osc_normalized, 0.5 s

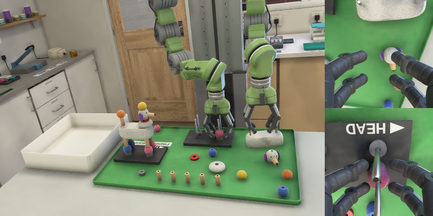R 413 67 53, 0 0 -100, 1 100 0, 26, tips 19 -21 146, 18 21 146, -18 21 146, -18 -21 146. L 503 227 130, 0 0 -100, -15 99 0, 32, tips 18 24 147, 18 -24 147, -18 -24 147, -18 24 147. Base. Camera 1462 265 647, -85 -34 -40, -31 94 -15

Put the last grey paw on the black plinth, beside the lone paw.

[0.039, -0.011, 0.408, 0.003, -0.003, -0.042, 0.68, -0.001, 0.020, 0.002, 0.000, -0.023, 0.000, 0.000, -0.026, 0.002, 0.000, 0.023, 0.000, 0.401, 0.134, 0.061, 0.030, -0.136, 0.026, 0.58, 0.000, -0.012, 0.001, 0.000, 0.016, 0.000, 0.000, 0.016, 0.001, 0.000, -0.009, 0.000, 0.000, 0.000, 0.000]
